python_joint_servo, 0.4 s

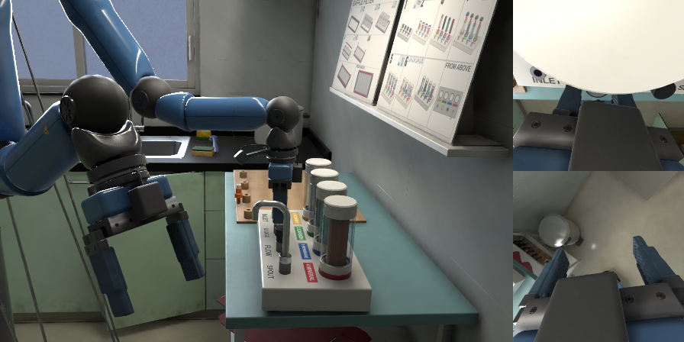R joints 42 -5 126 -1 -93 1, 377 -486 201, 34 -32 -88, -68 -73 0, 94. L joints -24 31 63 0 -93 15, 574 -8 99, 1 -1 -100, -16 -99 1, 42. Torso joints 824. Base. Camera 455 -972 486, 6 96 -28, 100 -6 2
right.servo_j([0.733, -0.085, 2.206, -0.009, -1.630, 0.011])
right.gripper.move(0.094)
left.servo_j([-0.423, 0.542, 1.103, 0.004, -1.628, 0.265])
left.gripper.move(0.042)
torso.move(0.824)
base.move(0.000, 0.000, 0.000)

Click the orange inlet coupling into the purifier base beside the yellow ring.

right.servo_j([0.732, -0.086, 2.207, -0.010, -1.630, 0.012])
left.servo_j([-0.394, 0.522, 1.303, 0.008, -1.814, 0.246])
left.gripper.move(0.036)
